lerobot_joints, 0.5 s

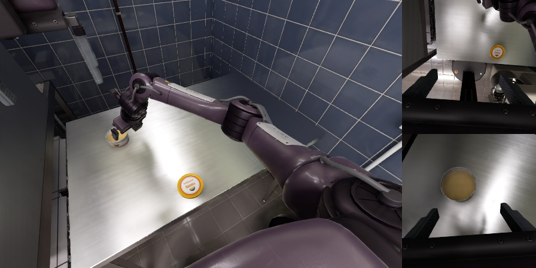R joints 71 16 -64 64 -64 -33 92, 695 -23 109, 49 22 -84, 43 -90 1, 110. L joints 164 -2 -135 80 -76 80 148, 442 41 460, 0 0 -100, 0 -100 0, 110. Torso joints 791. Camera 126 -40 601, 59 -34 -73, -49 -87 0
{"right_j1.pos": 71.0, "right_j2.pos": 16.2, "right_j3.pos": -63.7, "right_j4.pos": 63.7, "right_j5.pos": -63.7, "right_j6.pos": -32.7, "right_j7.pos": 91.7, "right_grip.pos": 100, "left_j1.pos": 164.2, "left_j2.pos": -2.0, "left_j3.pos": -135.3, "left_j4.pos": 79.6, "left_j5.pos": -75.6, "left_j6.pos": 79.8, "left_j7.pos": 148.5, "left_grip.pos": 100, "t1.pos": 790.8}

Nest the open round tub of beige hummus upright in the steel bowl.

{"right_j1.pos": 73.6, "right_j2.pos": 5.2, "right_j3.pos": -65.3, "right_j4.pos": 46.8, "right_j5.pos": -56.9, "right_j6.pos": -30.9, "right_j7.pos": 85.7, "right_grip.pos": 100, "left_j1.pos": 164.2, "left_j2.pos": -1.9, "left_j3.pos": -135.2, "left_j4.pos": 79.6, "left_j5.pos": -75.6, "left_j6.pos": 79.9, "left_j7.pos": 148.5, "left_grip.pos": 100, "t1.pos": 790.8}
